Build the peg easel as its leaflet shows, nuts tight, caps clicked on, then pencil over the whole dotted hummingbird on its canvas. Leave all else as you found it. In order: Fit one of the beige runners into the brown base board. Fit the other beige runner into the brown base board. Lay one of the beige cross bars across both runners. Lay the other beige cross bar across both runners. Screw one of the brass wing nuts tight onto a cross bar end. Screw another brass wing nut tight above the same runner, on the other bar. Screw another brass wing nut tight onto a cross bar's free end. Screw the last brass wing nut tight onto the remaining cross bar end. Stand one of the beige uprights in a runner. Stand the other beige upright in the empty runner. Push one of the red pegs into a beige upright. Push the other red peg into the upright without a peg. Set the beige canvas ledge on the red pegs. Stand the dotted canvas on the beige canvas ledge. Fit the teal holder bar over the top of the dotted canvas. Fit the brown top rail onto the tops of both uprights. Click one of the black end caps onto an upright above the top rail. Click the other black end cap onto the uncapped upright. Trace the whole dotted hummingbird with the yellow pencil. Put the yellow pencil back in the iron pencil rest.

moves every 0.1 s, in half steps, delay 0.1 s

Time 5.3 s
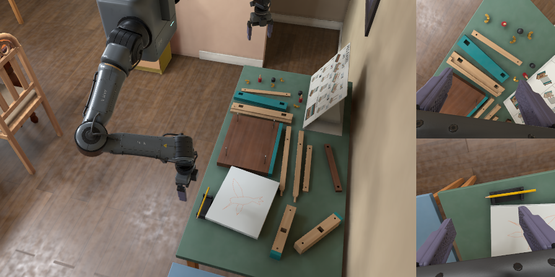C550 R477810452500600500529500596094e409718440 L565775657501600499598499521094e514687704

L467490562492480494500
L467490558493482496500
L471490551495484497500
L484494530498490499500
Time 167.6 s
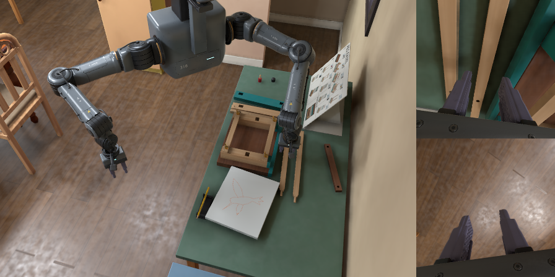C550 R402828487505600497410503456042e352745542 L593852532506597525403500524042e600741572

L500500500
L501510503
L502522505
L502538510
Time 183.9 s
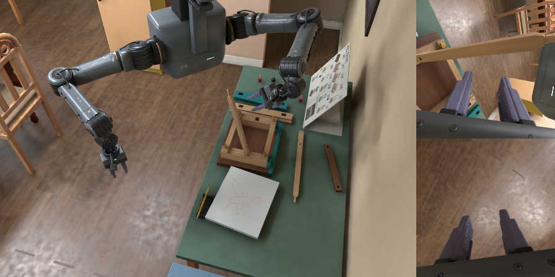C550 R402828487505600497410503456042e352745542 L545775532433567531456430557039e606714588

L533542500534466470500e491494491
L534542503534464470500e492498489
L534540503534462470500e491494491
L532542502532462469500e492498489
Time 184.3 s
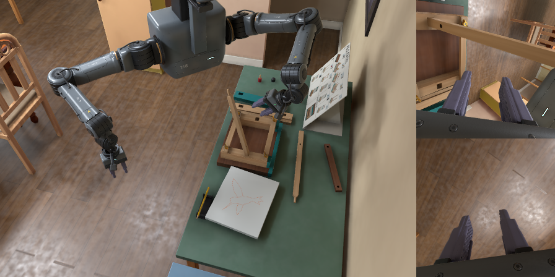C550 R402828486505600496410503456042e352745542 L553784533440573532429432522042e604712586

L532542502530462470500e494504489
L532542502530462470500e494502490
L535540501528460469500e494504490
L535540501528458469500e496510489
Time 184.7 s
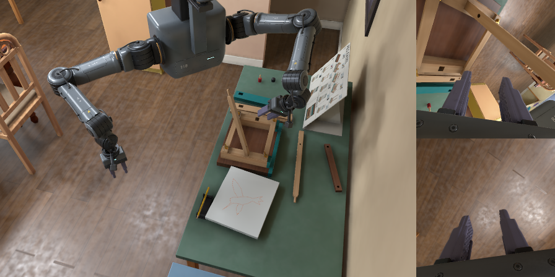C550 R402828486505600497410503456042e352745542 L560793533448578533415450484042e602712584

L532542502528458469500e497514488
L533542500526458468500e494508489
L535542501523458469500e497508492
L535540501522458468500
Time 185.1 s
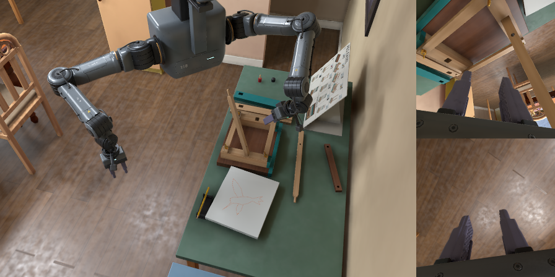C550 R402828486505600496410503456042e352745542 L568802533456583534417477449042e601714581

L532540502522456468500
L532542502522454468500
L535542501520454467500e496514489
L535540501517456468500e494506490
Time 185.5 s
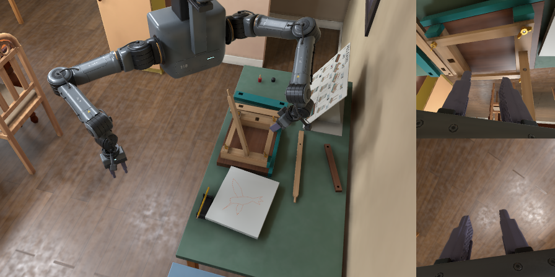C550 R402828486505600497410503456042e352745542 L575811534465587535438506422042e602719579

L533538500517454468500e497512492
L532540502515452467500
L532542502514454469500
L535540501513454468500
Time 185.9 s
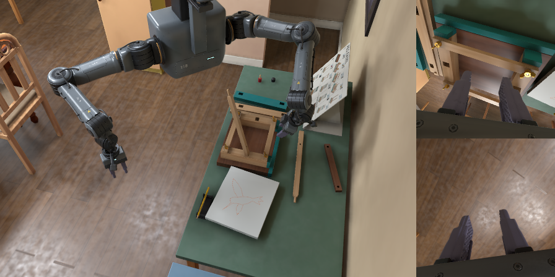C550 R402828486505600496410503456042e352745542 L582820534474590535473528408042e601722577

L535540501511452468500
L533540500510452469500
L535540501510452469500
L535540501508452468500
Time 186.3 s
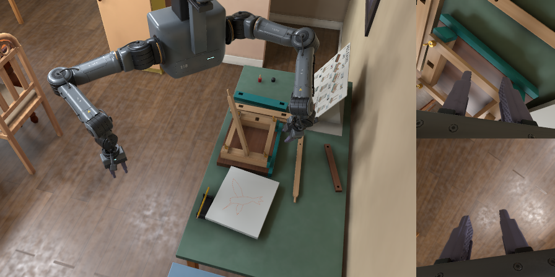C550 R402828487505600497410503456042e352745542 L590829534483592535515538409042e601729576

L532540502506450468500
L532540502505450467500
L535540501504452469500
L535540501504452469500
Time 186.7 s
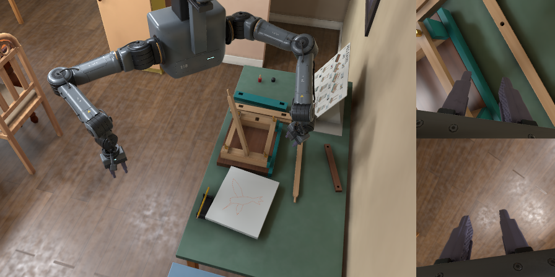C550 R402828487505600497410503456042e352745542 L597838535492594534556533424042e602735575

L533540500501450470500e498526495
L533540500499450469500e496522494
L535540501497450468500
L533538500497452470500
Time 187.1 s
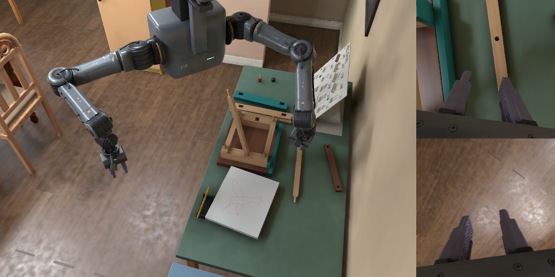C550 R402828486505600497410503456042e352745542 L605847535502594534586516452042e601741574

L526530501498462477500
L518520500499474484500
L509510500498486490500
hold
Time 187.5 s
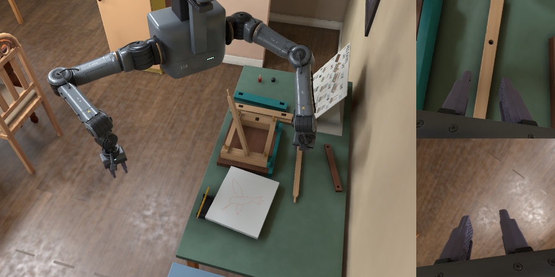C550 R402828486505600496410503456042e352745542 L610852535508594534597501475042e600747573

hold
hold
L503508504
L503520508
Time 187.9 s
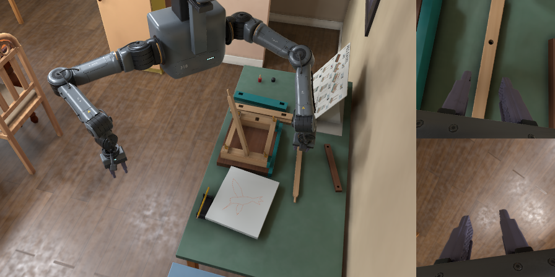C550 R402828486505600497410503456042e352745542 L610853535508594533597500476042e600747573

L504538515
L506548520
L506548520
L505538513
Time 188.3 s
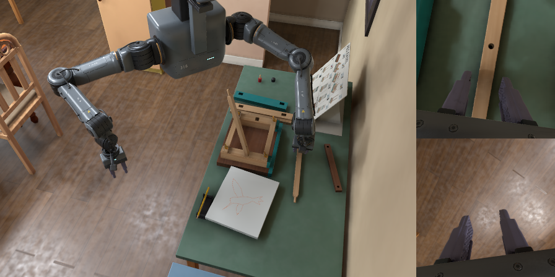C550 R402828486505600497410503456042e352745542 L611861538508594533597500476042e600752574

L503526508
L500516504
L501508503
hold
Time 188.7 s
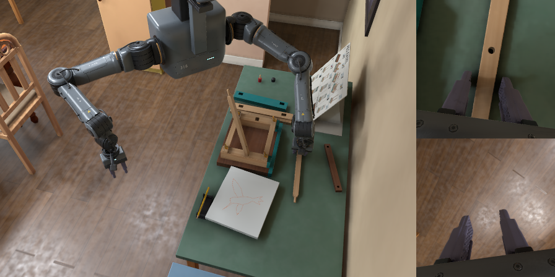C550 R402828486505600497410503456042e352745542 L612866540508594533597500476042e600755575

hold
L500498500500500500460
L500500500500500500460
L500500500500500500460
hold
L500500500500500500470
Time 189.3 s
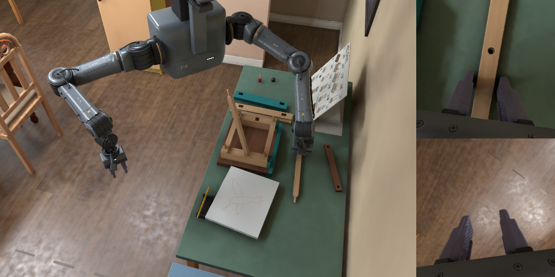C550 R402828486505600497410503456042e352745542 L612866540508594533597500476030e600756575

hold
hold
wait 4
L500488500
L500472500501502503500
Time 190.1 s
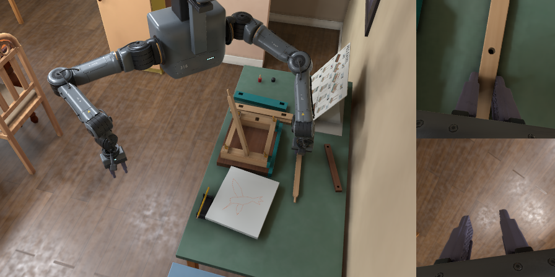C550 R402828486505600497410503456042e352745542 L612866540508594533597500476023e600756575

L497450501500506509500
L494434504499512515500e524448520
L485420508501524527500
L475412515500534538500
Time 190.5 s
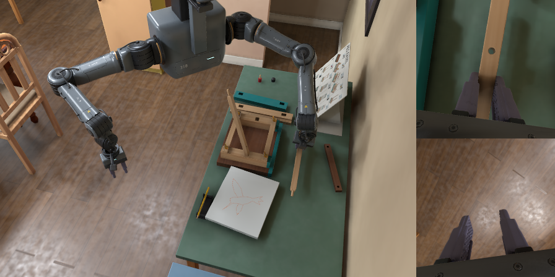C550 R402828487505600497410503456042e352745542 L611854541503594533595508468023e604748577

L465410523497538543500
L460410530497538545500e526438543
L451412539495538544500e524432549
L443414542490538544500e526442558
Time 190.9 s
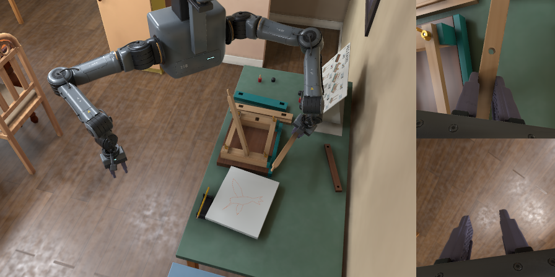C550 R402828487505600497410503456042e352745542 L604837546485593533578532446023e610735586

L436418547488536545500
L434422551489534543500e524464567
L431428554484534543500e520466569
L428434555481534544500e521476574
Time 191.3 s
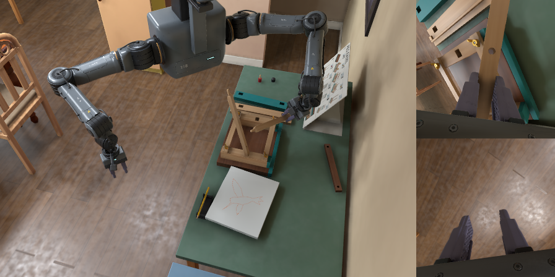C550 R402828487505600497410503456042e352745542 L589817557463587532542547422023e616725600

L426440558479534545500e520490576
L427446556477532544500
L430456555473530543500
L431466554471530544500
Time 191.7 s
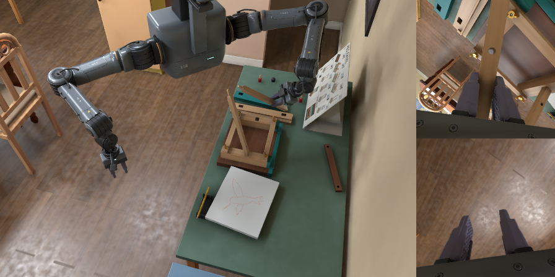C550 R402828487505600497410503456042e352745542 L573805569444577529506539408023e620722617

L434476551469528543500
L438490546467524542500
L442514543469522538500
L447536542474518532500e506556538
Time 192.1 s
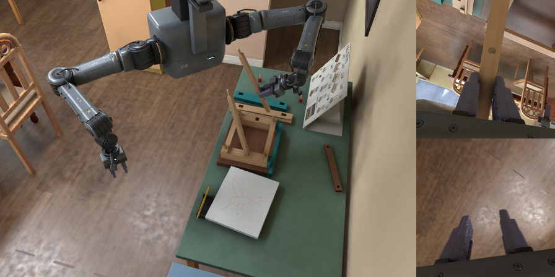C550 R402828486505600497410503456042e352745542 L559801580427564525478513403023e623729633

L462550529484510519500e505548518
L479554517494502508500e502524501
L492534507
L499512502
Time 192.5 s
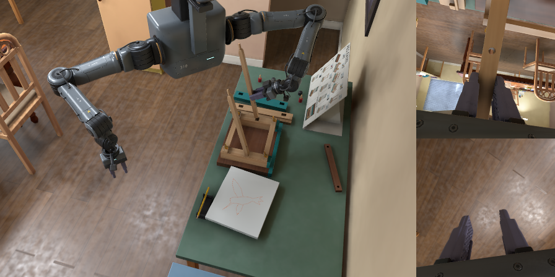C550 R402828486505600497410503456042e352745542 L552812586421557524471500404023e624738637

hold
hold
L503502499
L504508497
L505514498498500499500e501510498
